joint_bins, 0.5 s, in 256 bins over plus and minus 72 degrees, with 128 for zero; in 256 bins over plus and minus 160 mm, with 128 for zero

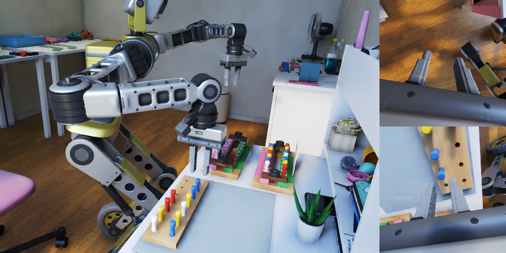R joints 113 109 -111 125 -95 95 -51, 260 -444 80, 1 1 -100, -93 38 0, 23. L joints 105 37 -92 104 104 -94 -168, 418 127 182, 0 0 -100, -83 -56 0, 39. Torso joints 228. Base. Camera 199 -1128 448, 4 94 -35, 100 -2 5

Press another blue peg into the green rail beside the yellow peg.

126 130 127 127 126 125 125 54 128 128 128 128 128 128 128 91 128 128 128 128
